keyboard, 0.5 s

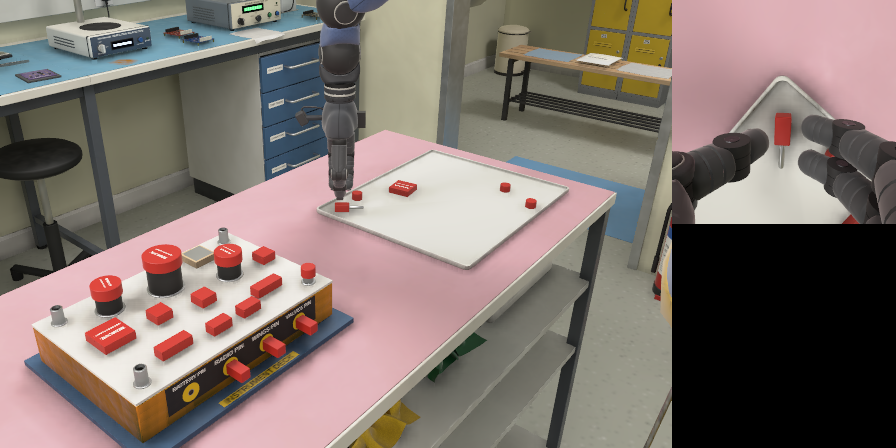R 9 554 1236, 1 100 -2, 4 2 100, 24, tips 0 -24 176, 15 23 178, -15 23 178. Base. Camera 616, 0 46 89, 100 0 0

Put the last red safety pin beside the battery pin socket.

> f6 w1
